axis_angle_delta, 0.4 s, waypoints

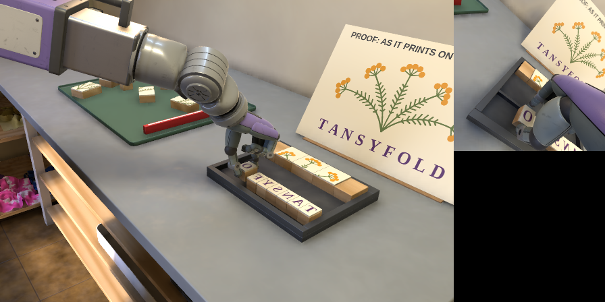R 570 -334 43, -1 0 -100, 100 0 -1, 10, tips 15 25 122, 15 66 123, 7 33 70, -8 29 64, -17 31 57. Base. Camera 99 -868 443, 55 70 -46, 79 -61 2

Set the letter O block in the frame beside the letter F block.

position: 0.4 -0.3 -0.7; rotation: 0.56 -0.40 0.73 0.7; gripper: 0.0; thumb: 0.1 0.7 -0.2; index: 0.0 -0.6 -0.1; middle: 0.0 0.0 0.1; ring: 0.0 0.0 -0.1; little: 0.1 -0.1 0.1
base: 0.0 0.0 -0.1
